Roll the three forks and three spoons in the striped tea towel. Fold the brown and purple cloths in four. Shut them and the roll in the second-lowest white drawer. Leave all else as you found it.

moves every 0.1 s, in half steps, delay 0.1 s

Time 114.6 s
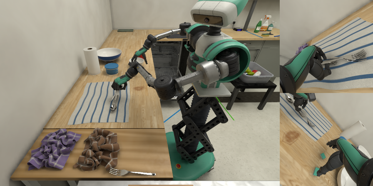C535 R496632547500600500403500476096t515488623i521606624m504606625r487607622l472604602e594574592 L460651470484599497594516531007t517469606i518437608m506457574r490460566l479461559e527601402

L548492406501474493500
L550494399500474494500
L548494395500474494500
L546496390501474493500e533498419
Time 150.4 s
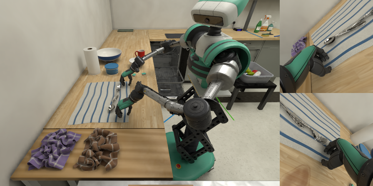C535 R468661511497600500400497498025t514526624i521567625m504566625r488566622l473568609e555605571 L472663424497600500600503498025t515474624i521434625m504434625r488434622l472432609e551602357

Rt500504500i500496500m500495500r500495500l500495500 L493506499t500496500i500505500m500505500r500505500l500505500
R494506500i500496500m500495500r500495500l500495500 Lt500496500i500505500m500505500r500505500l500505500
R494506500t501504500i500496500m500495500r500495500l500495500 L494506500t500495500i500506500m500505500r500505500l500505500
R493506502t501504500i500496500m500495500r500495500l500495500 L494506500t500495500i500506500m500505500r500505500l500505500
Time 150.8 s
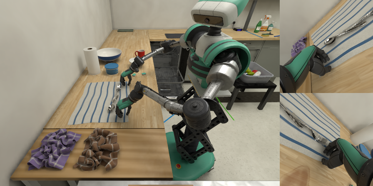C535 R467661511497600500400497498017t514529624i521562625m504560625r488560622l472562609e555605570 L472663424497600500600503498017t515472624i521440626m504440625r488440622l472438609e551602357

Rt501505500i500496500m500495500r500494500l500495500 L493506499t501494500i500506500m500505500r500505500l500505500
R494506500t500505500i500495500m500495500r500494500l500495500 Lt501494500i500506500m500505500r500505500l500505500
R494506500t500505500i500495500m500495500r500494500l500495500 L493506499t501493500i500506500m500505500r500505500l500505500
R494506500t500505500i500495500m500495500r500494500l500495500 Lt500493500i500506499m500505500r500505500l500505500
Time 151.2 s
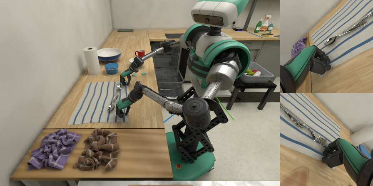C535 R466661511497600500400497498007t515533624i521557625m504554626r488553622l472556609e554605570 L471662424497600500600503498007t515468625i522447626m504446626r488446622l472444609e550602357

R494506500t500505500i500495500m500494500r500495500l500494500 L493506499t500492499i499506498m500506499r500505500l501506500
Rt500503500i500495500m500494499 L496506499t500491499m500506499r500504500
Rt500501499i500494499 Lt500494499m500502499r500503500
Rt500504499i500498499m500498499 Lt501487496i499506498m500502498
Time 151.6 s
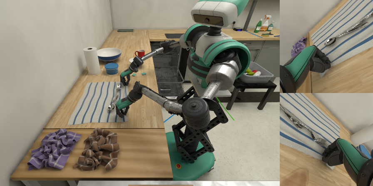C535 R466661511496600500400496498000t515535625i521552626m504548626r487547622l472549609e554605570 L470662424497600500600503498000t515464625i521452625m504452625r488452622l473450609e550602358

R499508501t501513497i499495498m500497499 Lt502480493i499510496m500503498
Rt502520493i499492496m501495497 Lt503476491i499512495m500505498
Rt503523491i499489495
Rm501494496
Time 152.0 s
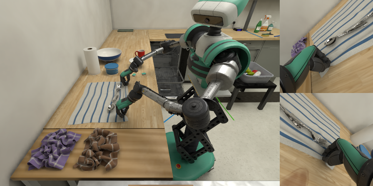C535 R466661511496600500400496498000t515537625i521551626m504548626r488547622l472549609e554605570 L470663424497600500600503498000t514457623i522454624m504452625r488453622l473451609e550602358

Rt502522492 Lt503484493m501505498
Rm500493497
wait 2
L499504501
hold
R501504501 L500500500
R501498501 L501494501
